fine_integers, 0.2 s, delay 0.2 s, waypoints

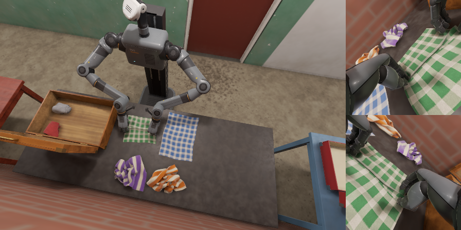R 554 -41 790, 0 1 -100, 97 24 0, 24, tips 17 28 123, 25 68 125, 6 68 124, -15 72 122. L 536 155 777, -2 0 -100, -99 11 2, 0, tips 14 -40 124, 24 -49 125, 6 -51 125, -13 -47 121. Base. Camera 876 366 1999, -39 -7 -92, -23 97 3
55351,-4137,79024,-19361,-24709,-100,2437,1671,2755,12327,2545,6837,12498,560,6847,12446,-1478,7185,12215,53615,15522,77739,20913,-23256,-225,0,1413,-3986,12371,2368,-4948,12463,560,-5125,12502,-1258,-4729,12131,0,0,0

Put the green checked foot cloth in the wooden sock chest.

55953,-3935,78931,-19416,-24674,-128,4397,1694,1639,12363,2594,7649,12427,560,7747,12446,-1578,7685,12116,53637,15669,77431,20914,-23225,-264,0,2346,-8173,9943,2171,-2382,11064,560,-3819,11815,-1220,-4820,12089,3,0,-2
